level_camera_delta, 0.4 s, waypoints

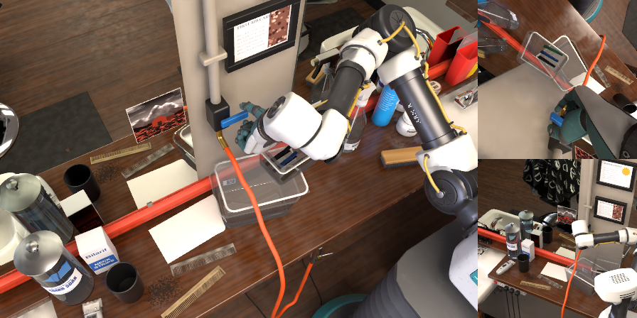R 18 678 571, -51 29 81, 15 96 -25, 16, tips 15 24 124, 15 68 126, 6 43 74, -10 40 66, -22 39 60. Camera 1005, 0 83 56, 100 0 0

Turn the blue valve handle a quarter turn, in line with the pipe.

R498501503502500501497t500502500i500500499m501500500r500500500l501500499
